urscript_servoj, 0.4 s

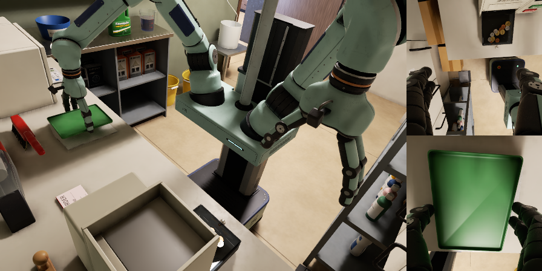R joints -23 39 -44 95 -7 58 59, 613 -329 61, 1 0 -100, -3 -100 0, 145, tips 0 -87 176, 15 80 178, -15 80 178. L joints 1 8 -14 75 -54 111 38, 490 477 363, 0 0 -100, 0 -100 0, 152, tips 0 92 177, 15 -91 178, -15 -91 178. Torso joints 474. Camera 929 565 706, -61 -50 -62, -70 70 12
servoj([-0.4051, 0.6838, -0.7600, 1.6591, -0.1230, 1.0054, 1.0308]) # right
rq_move(13) # right
set_thumb([0.000, -0.087, 0.176]) # right
set_index([0.015, 0.080, 0.178]) # right
set_middle([-0.015, 0.080, 0.178]) # right
servoj([0.0233, 0.1417, -0.2366, 1.3176, -0.9362, 1.9417, 0.6611]) # left
rq_move(0) # left
set_thumb([0.000, 0.092, 0.177]) # left
set_index([0.015, -0.091, 0.178]) # left
set_middle([-0.015, -0.091, 0.178]) # left
set_torso([0.474])

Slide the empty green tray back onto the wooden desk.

servoj([-0.3587, 0.7282, -0.7402, 1.6576, -0.0900, 0.9606, 1.0250]) # right
rq_move(38) # right
set_thumb([0.000, -0.072, 0.179]) # right
set_index([0.015, 0.068, 0.181]) # right
set_middle([-0.015, 0.068, 0.181]) # right
servoj([0.0234, 0.1428, -0.2368, 1.3163, -0.9370, 1.9434, 0.6602]) # left
